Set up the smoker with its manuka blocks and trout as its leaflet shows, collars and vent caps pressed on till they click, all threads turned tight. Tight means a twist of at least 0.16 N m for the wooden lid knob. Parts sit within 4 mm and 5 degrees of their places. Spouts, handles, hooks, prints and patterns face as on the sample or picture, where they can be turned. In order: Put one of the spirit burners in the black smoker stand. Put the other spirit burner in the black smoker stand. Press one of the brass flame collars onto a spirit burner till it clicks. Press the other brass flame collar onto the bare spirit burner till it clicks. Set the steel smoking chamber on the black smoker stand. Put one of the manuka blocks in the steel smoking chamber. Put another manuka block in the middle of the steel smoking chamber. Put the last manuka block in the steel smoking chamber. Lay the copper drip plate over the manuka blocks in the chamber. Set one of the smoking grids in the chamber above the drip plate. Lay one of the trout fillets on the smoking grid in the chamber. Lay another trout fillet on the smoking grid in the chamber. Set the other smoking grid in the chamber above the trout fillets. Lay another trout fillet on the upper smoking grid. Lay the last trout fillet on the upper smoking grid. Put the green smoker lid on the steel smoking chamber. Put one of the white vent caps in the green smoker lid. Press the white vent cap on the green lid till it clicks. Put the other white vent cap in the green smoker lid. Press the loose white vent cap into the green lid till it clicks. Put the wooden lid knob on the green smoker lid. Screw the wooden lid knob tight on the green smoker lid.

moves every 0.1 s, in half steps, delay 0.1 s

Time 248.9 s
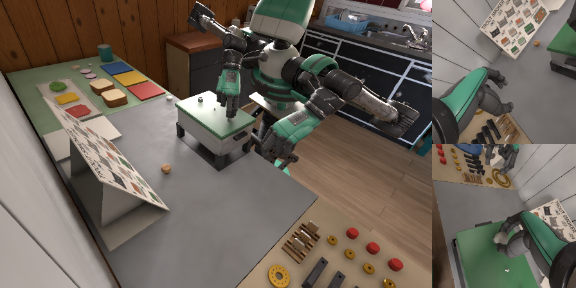C541 R522609419500600500490500401024t515526624i524564625m507565625r490543556l478541551e489559522 L549603363500600500595500533045t515483624i524423625m506424626r490460566l479461560e645591395

R506516499
R504520500
R500524500
R498524501
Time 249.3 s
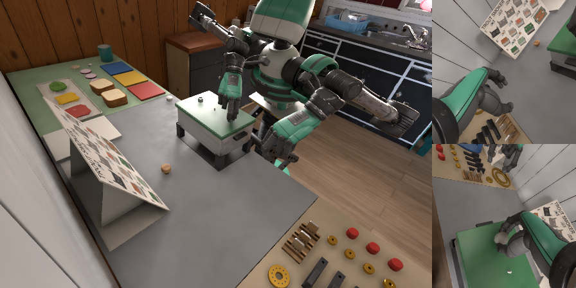C541 R523612419497600499490499401024t515526624i524564625m507565625r490543556l478541551e490559521 L549603363500600500595500533045t515483624i524423625m506424626r490460566l479461560e645591395

Rt503520495e502498499
R501504502
hold
hold
